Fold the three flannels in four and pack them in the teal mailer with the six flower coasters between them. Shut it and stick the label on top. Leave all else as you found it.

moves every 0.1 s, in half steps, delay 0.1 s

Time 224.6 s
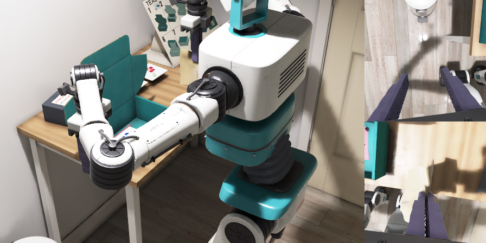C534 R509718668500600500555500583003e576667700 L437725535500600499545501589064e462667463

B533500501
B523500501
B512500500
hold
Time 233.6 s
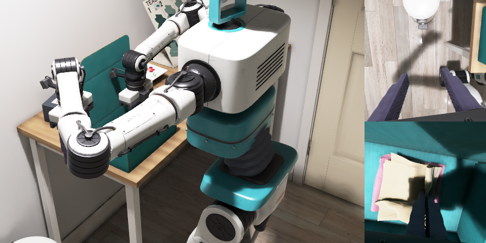C534 R461764626501600500555500584003e508682682 L426725542500600500545501589064e449667471

R505500505500500502540
R506496508500500500540
R506490510500500500528
R504478507
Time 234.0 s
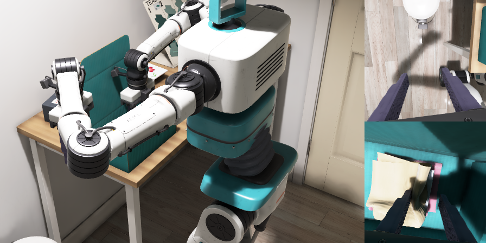C534 R462763627500600500555500584061e509681683 L426725542500600500545501589064e449667471

R501468502500500500504
R500462500
R500460500500500500505
R500458498
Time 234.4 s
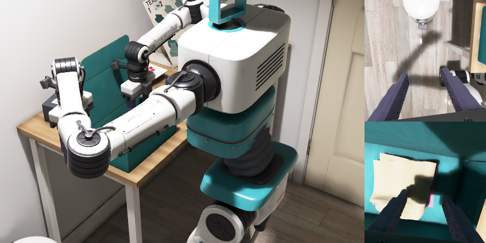C534 R462756628499600500555500584071e510678685 L426725542500600500545501589064e449667471

R500460498500500500503
R498464500
R500468500500500498503
R500474500
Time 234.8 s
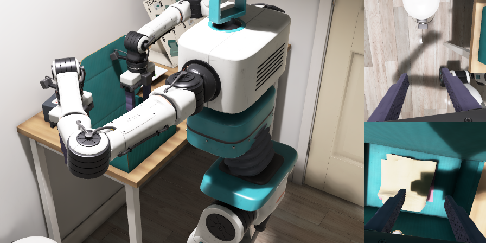C534 R462748628499600500555501584077e510674686 L426725542500600500545501589064e449667471

R500480500
R500488500
R500496500
hold
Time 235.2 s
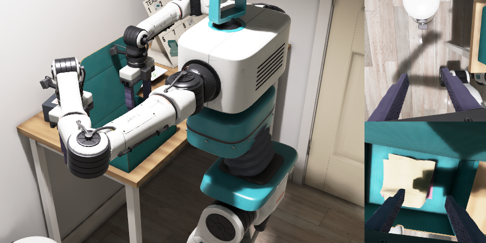C534 R462744628500600500555500584077e510671686 L426725542500600499545501589064e449667471

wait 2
R511494515500500500508
R522486530500500500519
R530480540
R534480547500500500522
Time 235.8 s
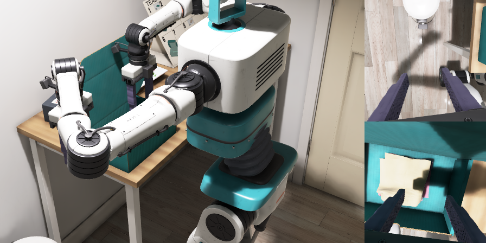C534 R465742632500600500555500584089e515670690 L426725542500600500545501589064e449667471

R538488556
R544498566500500500504
R547500572
R550500577500500498504
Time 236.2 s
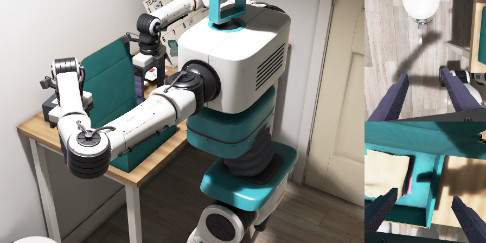C534 R473740643499600500555501584104e525669698 L426725542500600500545500589064e449667471

R553500582e586494536
R554502586e591492531
R547506591500502500500e589496523
R537510597
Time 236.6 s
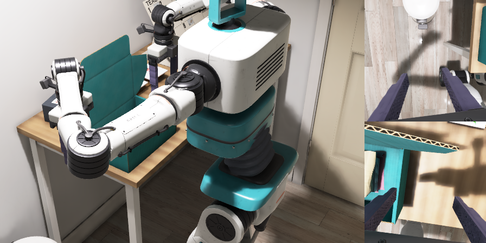C534 R485740663499600500555501584108e550668707 L426725542500600500545500589064e449667471

R530514603500502498500
R523518604
R512518601
R498518598502504500500
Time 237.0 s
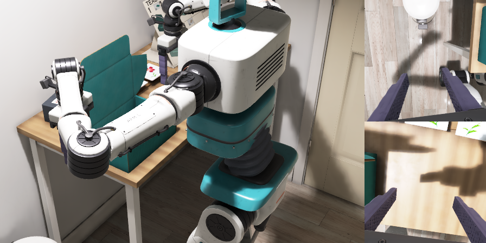C534 R491743683500600499556501583108e562669709 L426725542500600500545501589064e449667471

R473520592
R452522585502504500500
R443520577502504500500
R444520573502504500500e440502494
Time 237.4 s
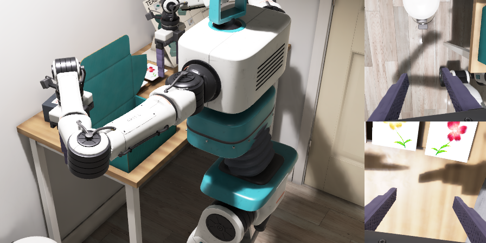C534 R484748705500600499558501581108e558672708 L426725542500600500545501589064e449667471

R447518570502504500500
R450516564
R455524553502502500500
R460528542
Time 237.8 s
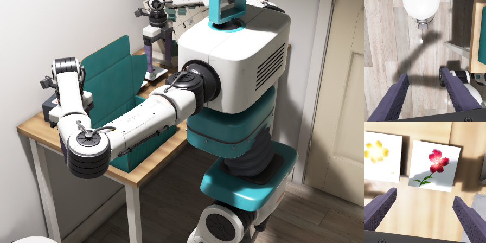C534 R475751719500600499560501580108e548672707 L426725542500600499545501589064e449667471

R466530533
R472526524
R483516512
R493504504
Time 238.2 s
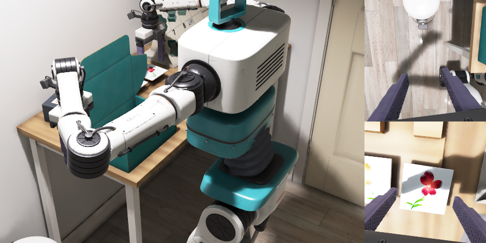C534 R467758727500600499560500580108e537676703 L426725542500600499545501589064e449667471

hold
hold
R498512500
R498524501
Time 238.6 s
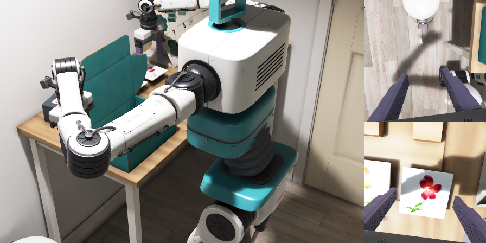C534 R467758727500600500560500580108e537676703 L426725542500600499545501589064e449667471

R498530501
R498528501
R498518500
hold
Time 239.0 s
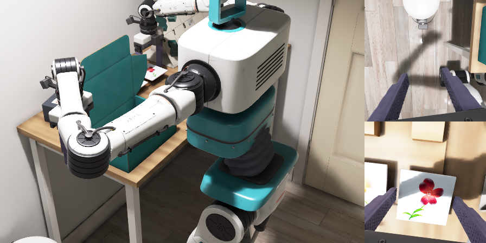C534 R466764727500600500560500580108e535679702 L426725542500600499545501589064e449667471

hold
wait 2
R500500500500500502480
hold
R500500500500500500500
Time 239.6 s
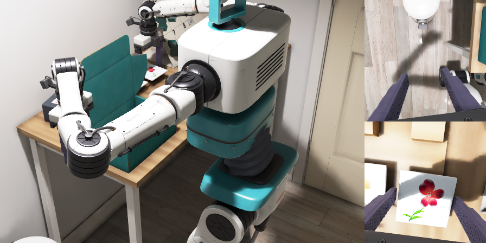C534 R466764727499600500560501580108e535679702 L426725542500600500545501589064e449667471

hold
hold
hold
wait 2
R502484500
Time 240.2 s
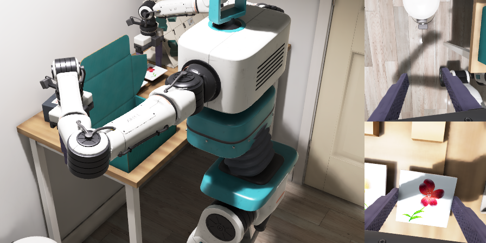C534 R466764727499600500560501580099e535679702 L426725542500600499545501589064e449667471

R502468499
R508460492
R515462481
R525464471500498498500
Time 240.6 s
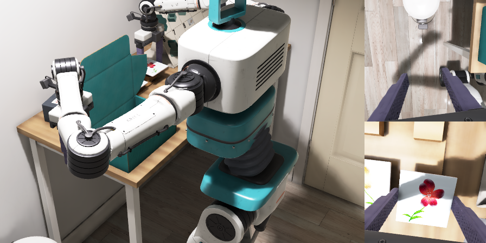C534 R468757725499600500560500580099e539676704 L426725542500600499545501589064e449667471

R534468461
R540472452
R541474446498498500500
R545478440498496500500
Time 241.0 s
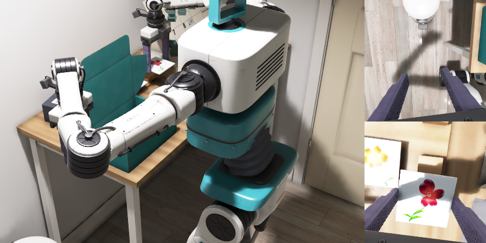C534 R476751715500600501559499581099e550672707 L426725542500600500545501589064e449667471

R545480437
R548480433499498498500
R551480430499496498500
R548480427e540486503
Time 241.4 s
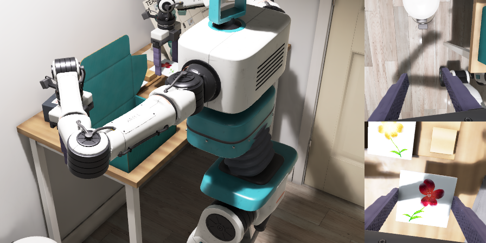C534 R485747703500600501558499582099e559671708 L426725542500600499545501589064e449667471

R540480423498498500500
R517482416498498500500
R493484408
R477484404499498498500
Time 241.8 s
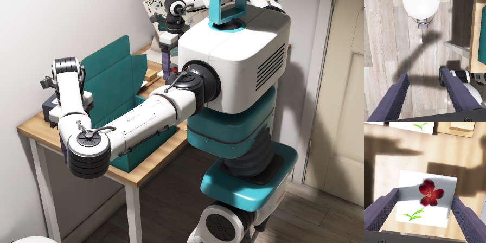C534 R491742683500600501556500583099e561669709 L426725542500600499545501589064e449667471

R475486404
R472488407500498500500
R463490409e423492486
R454494413e413494476
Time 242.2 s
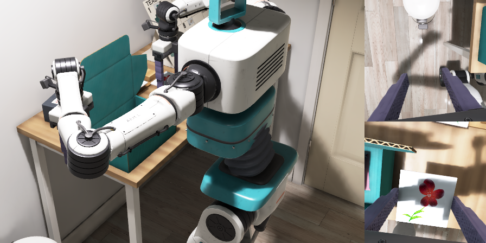C534 R486740665500600501555499583099e550669707 L426725542500600499545501589064e449667471

R450500416e411500469
R447502418e412500463
R449500420
R450498425
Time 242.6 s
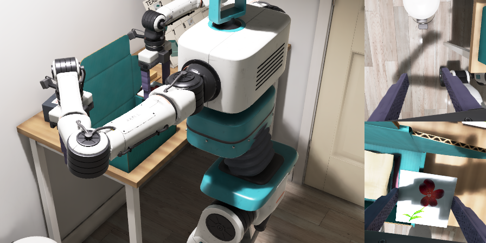C534 R475740646501600501555499583099e530668700 L426725542500600499545501589064e449667471

R449500427
R450506431
R452512433
R454516440
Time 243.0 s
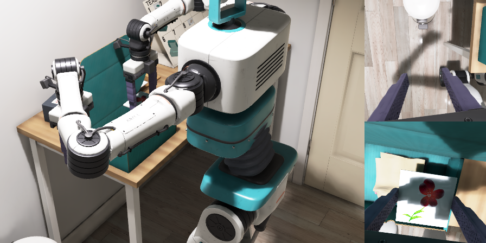C534 R464741631501600501555499583099e513669689 L426725542500600499545501589064e449667471

R457520447
R466532459
R478542470
R487548485
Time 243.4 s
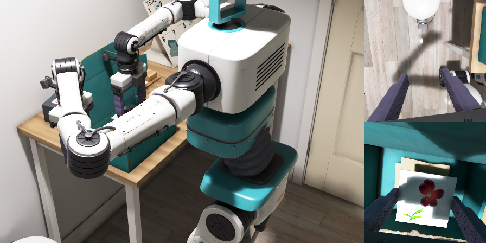C534 R456748619501600501555499583099e502673677 L426725542500600499545501589064e449667471

R494548492
R499544498
R500536498
R502522500
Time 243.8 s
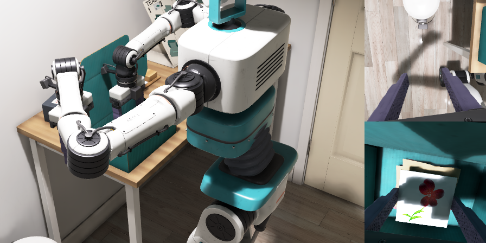C534 R455758618500600501555499584099e502678675 L426725542500600499545501589064e449667471

hold
hold
hold
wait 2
R498504500
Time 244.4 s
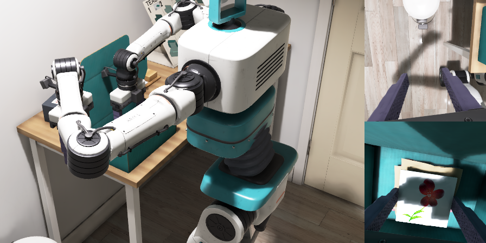C534 R455759618500600501555499584099e502679675 L426725542500600499545501589064e449667471

R498508500
R500510500
R502510500
R502510500
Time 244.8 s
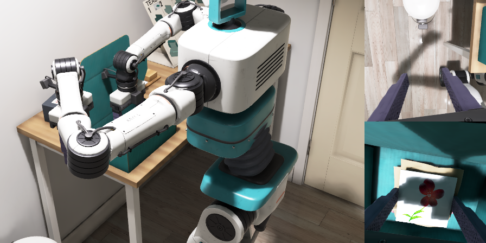C534 R455760618500600501555499584099e502679675 L426725542500600499545501589064e449667471

R500510500
R500510500
R500510500
R500510500
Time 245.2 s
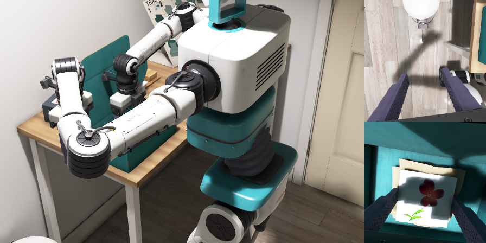C534 R455763618501600501555499583099e502681674 L426725542500600499545501589064e449667471

R500510500
R500510500
R500510500
hold
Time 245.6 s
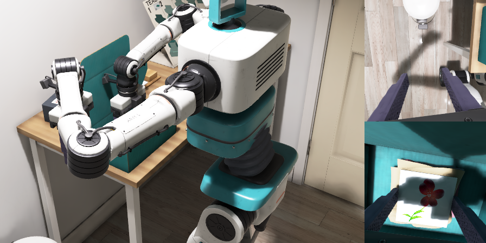C534 R455765618501600501555499584099e502682674 L426725542500600500545501589064e449667471

hold
hold
R500500500
hold
hold
hold
R500500500
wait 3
R500500500500500500510
hold
hold
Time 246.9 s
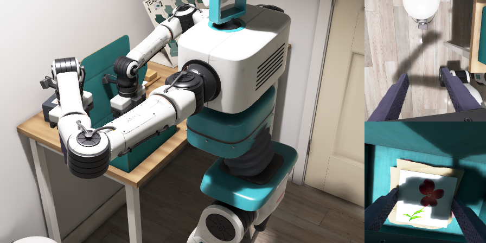C534 R455765618501600501555499583099e502682674 L426725542500600499545501589064e449667471

hold
hold
hold
hold
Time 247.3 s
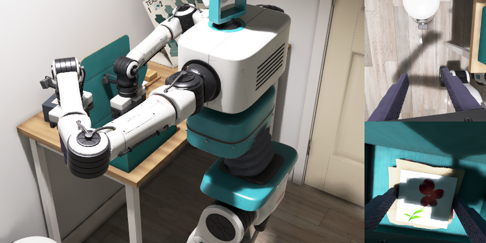C534 R455765618501600501555499584109e502682674 L426725542500600499545501589064e449667471

hold
R500484500
R500466500498500501500
R498452500
R500446500
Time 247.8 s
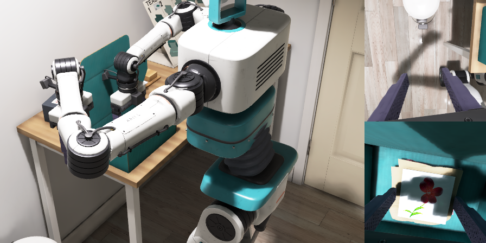C534 R455760618500600500555500584109e502680675 L426725542500600500545501589064e449667471

R500448500
R500456500
R500474500
hold
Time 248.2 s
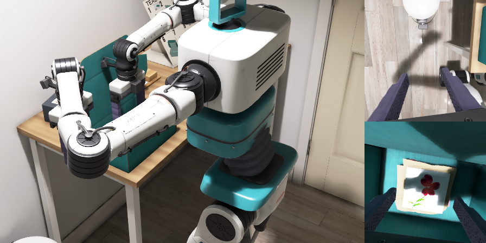C534 R455749618500600500555500584109e502674676 L426725542500600500545501589064e449667471

R500500500500498500500
hold
hold
R508490510
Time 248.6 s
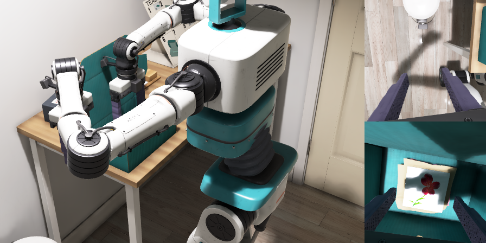C534 R455749618500600500554500584109e502674676 L426725542500600499545501589064e449667471

R516476520500502500504
R520466527
R524464530500502500506
R530472538500504498500
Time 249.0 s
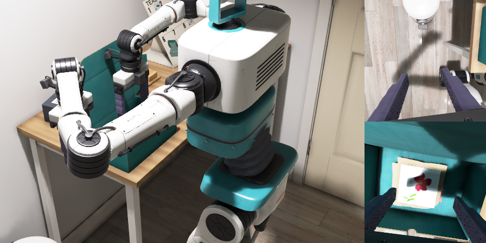C534 R458744623499600500555501583109e505672680 L426725542500600500545501589064e449667471

R534480547500506498500
R539490554500508498500
R544496559500512500500
R547498564500514500500
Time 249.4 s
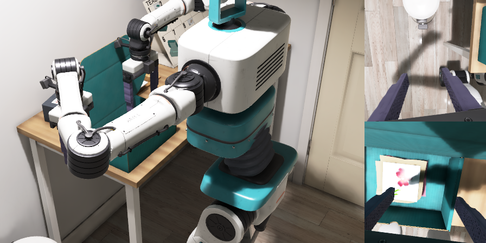C534 R467740635500600500561500579115e517669692 L426725542500600500545500589064e449667471

R550498569500514498500
R553500572500514498500
R555500574500516498500
R556498577500516498500
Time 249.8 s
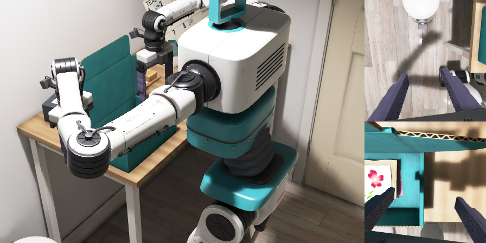C534 R477740649500600500568501573115e529669700 L426725542500600500545500589064e449667471

R556498579500516500500
R546504576500524500500
R535508572500532498500
R527510570502534499500e557496509
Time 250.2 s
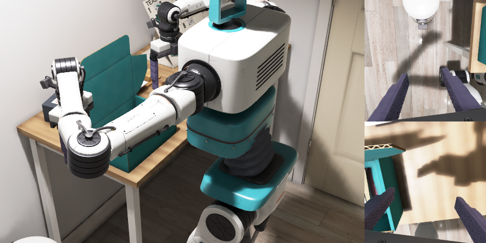C534 R489740668499600499581501558115e553669708 L426725542500600500545501589064e449667471

R525510571502536499500
R524508573500538498500
R527510572500536500500
R527510572500536500500
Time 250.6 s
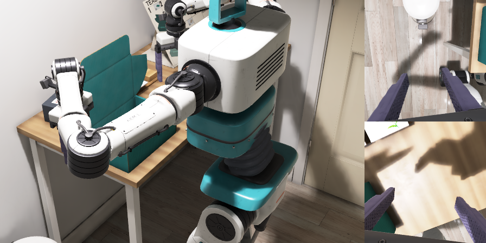C534 R494742683500600499594500534115e565669709 L426725542500600500545501589064e449667471

R523510571500538500500
R504510564502538500500
R485512558502536499500
R462512549500536498500
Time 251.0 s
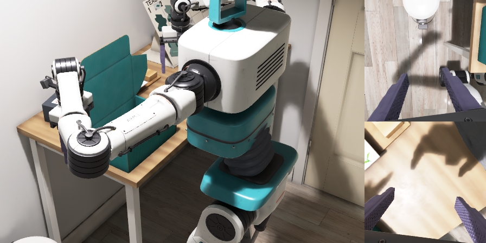C534 R496744696500600500600500509115e571670709 L426725542500600500545501589064e449667471

R447514541500536500500
R442514538502534500500e443502499
R442514538502534500500e443500497
R444512536501532502500
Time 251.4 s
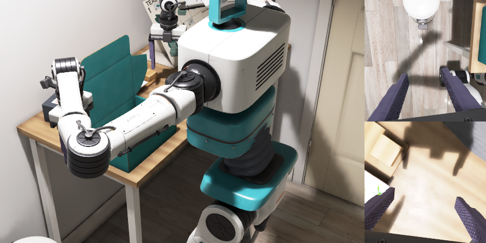C534 R483748707501600499598499479115e557671708 L426725542500600499545501589064e449667471

R445514533501530502500
R441512523502530500500
R435510514502528500500
R430510500502524500500
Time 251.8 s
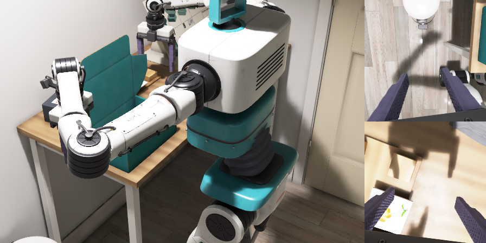C534 R470750712501600500591499457115e544673706 L426725542500600499545501589064e449667471

R428510492502520500500
R429508488500518502500
R435508487500518502500
R449514482502512500500
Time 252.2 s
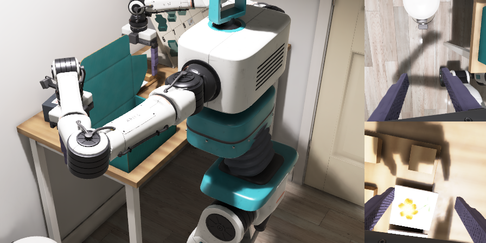C534 R455753709501600499583499444115e529675699 L426725542500600499545501589064e449667471

R461520475502506500500
R471524473
R479522475
R489514485
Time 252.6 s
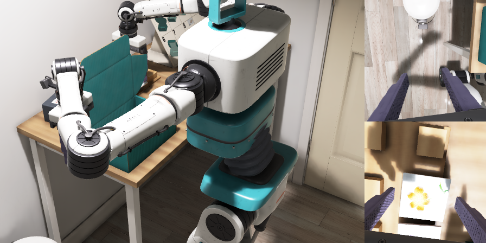C534 R449757704501600500581499442115e522677695 L426725542500600499545501589064e449667471

R497504495
hold
hold
R500512500
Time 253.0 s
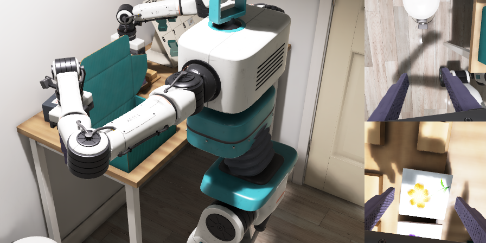C534 R448758703500600500581500442115e521678695 L426725542500600499545501589064e449667471

R498526500
R498532500
R498528501501500502500
R500516502
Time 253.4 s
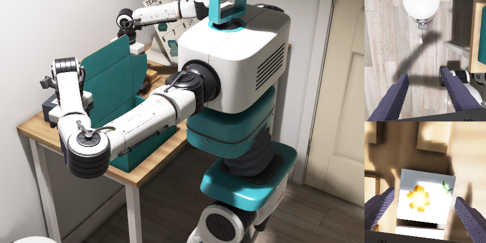C534 R448763703500600500582500442115e521680694 L426725542500600499545501589064e449667471

hold
hold
hold
R500500498500498500473
hold
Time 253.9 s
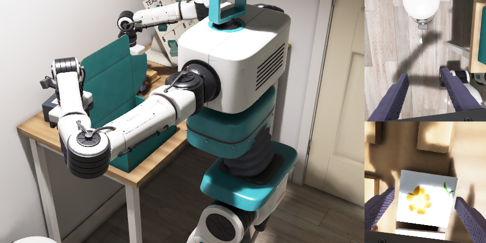C534 R448764703499600500582501443115e521681694 L426725542500600499545501589064e449667471

hold
hold
hold
hold
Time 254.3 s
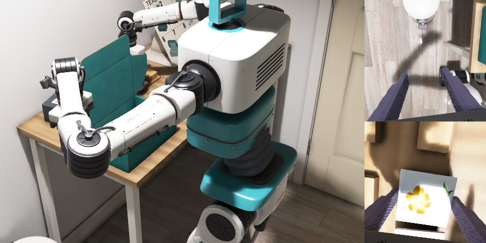C534 R448764703499600500582501443099e521681694 L426725542500600499545501589064e449667471

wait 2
R500486502
R501470502
R504462507
R511462513498500500500
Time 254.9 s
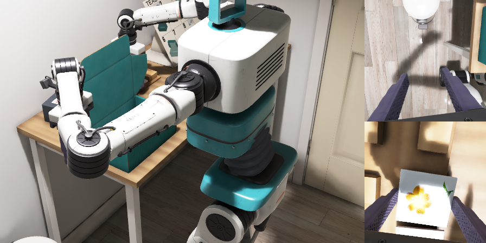C534 R448760704499600501582501443099e522678695 L426725542500600499545501589064e449667471

R521464523499498498500
R530468531499494498500
R543478526498488500500
R556486517500482500500
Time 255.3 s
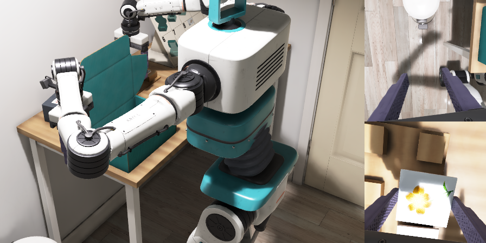C534 R453753709500600499584500446099e529675699 L426725542500600500545501589064e449667471

R565488513500476500500
R569488512500474500500
R570490508499474498500
R570490500499472498500
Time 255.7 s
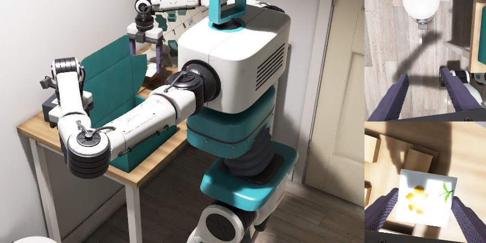C534 R466751712499600500591501459099e540674704 L426725542500600500545501589064e449667471

R563488484500470500500
R556486472500468500500
R553486465499468498500e550484507
R554486463499468498500
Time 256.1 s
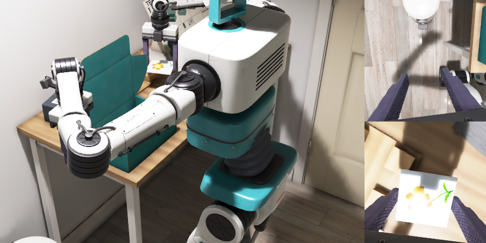C534 R480748709499600500598501481099e555672708 L426725542500600500545501589064e449667471

R556486462498466500500
R556486462498466500500
R550484460500466500500
R541484454500464498500
